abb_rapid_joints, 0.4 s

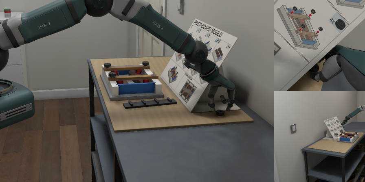R joints 39 58 66 19 0, 638 -456 907, 0 0 -100, 77 -63 0, 26, tips 15 19 125, 15 75 126, 6 44 74. Torso joints 655. Base. Camera -537 -946 1405, 76 55 -34, 59 -81 2
MoveAbsJ [39.4,58.5,65.8,18.7,-0.3], vmax, fine, tool0;
g_MoveTo 25.8;
Set_thumb [15.2,18.6,124.6];
Set_index [14.8,75.1,125.8];
Set_middle [6.2,43.5,73.9];
Set_torso [654.6];
Set_base [0.0,0.0,0.0];

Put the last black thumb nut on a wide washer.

MoveAbsJ [39.4,59.9,65.5,17.6,-0.2], vmax, fine, tool0;
Set_thumb [14.5,18.2,124.7];
Set_index [14.8,75.2,125.8];
Set_middle [6.2,43.6,73.4];
